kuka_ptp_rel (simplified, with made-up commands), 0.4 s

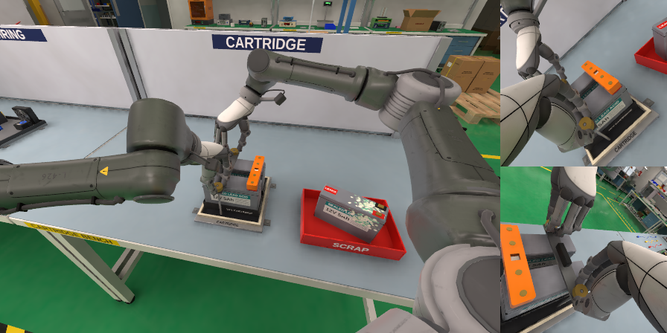R joints 79 65 -63 98 123 -70 -48, 629 -199 126, 0 0 -100, -8 100 0, 16, tips 16 34 133, 25 66 135, 6 67 134, -12 64 132. L joints 83 33 -68 128 57 -78 67, 500 -108 126, 0 0 -100, -69 72 0, 19, tips 16 -34 134, 25 -69 134, 7 -70 135, -11 -66 131. Torso joints 575. Base. Head -24 39. Camera 134 -36 484, 71 -31 -63, -40 -92 0

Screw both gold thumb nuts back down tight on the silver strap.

R: PTP_REL {A1 0.50, A2 5.07, A3 -3.98, A4 9.79, A5 -10.74, A6 13.02, A7 23.97}
R: GRIP(0.0)
R: SET_thumb({thumb_x 3.5, thumb_y 15.8, thumb_z -14.3})
R: SET_index({index_x -1.3, index_y -11.8, index_z -7.1})
R: SET_middle({middle_x -0.3, middle_y -8.4, middle_z -4.5})
L: PTP_REL {A1 -0.82, A2 2.65, A3 1.98, A4 -2.90, A5 10.12, A6 10.99, A7 -23.65}
L: GRIP(0.3)
L: SET_thumb({thumb_x 7.0, thumb_y -35.6, thumb_z -29.3})
L: SET_index({index_x -2.7, index_y 23.1, index_z -11.7})
L: SET_middle({middle_x -0.9, middle_y 13.1, middle_z -5.6})
L: SET_ring({ring_x 0.0, ring_y 1.1, ring_z 0.1})
SET_base({forward -0.2, left 0.0, turn_left -0.05})
